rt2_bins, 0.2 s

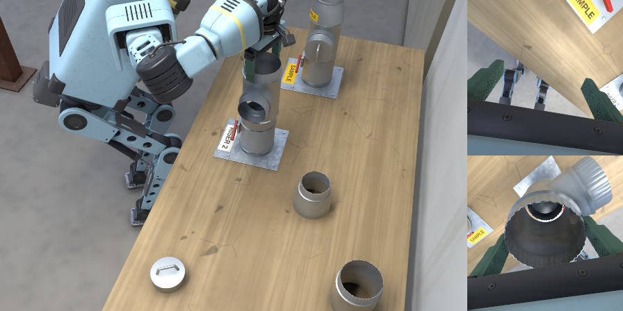R 369 -417 312, 0 0 -100, -79 -61 0, 100. L 457 -43 236, 0 0 -100, 0 -100 0, 110. Base. Camera 48 -1400 1160, 16 63 -76, 97 -23 1

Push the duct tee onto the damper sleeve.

0 127 128 126 128 128 128 58 128 128 128 128 128 128 0 128 128 128
